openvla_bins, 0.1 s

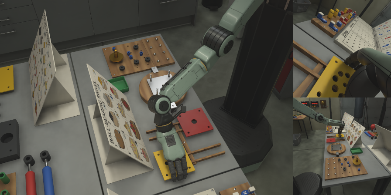R 117 258 1190, 5 65 75, 32 70 -63, 115, tips 20 -15 145, 27 130 146, 5 128 148, -17 129 144. Base. Camera 1071, -2 -66 -75

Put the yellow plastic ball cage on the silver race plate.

128 128 128 128 128 128 243 128 140 129 128 121 130 128 125 128 129 126 128 128 128 128
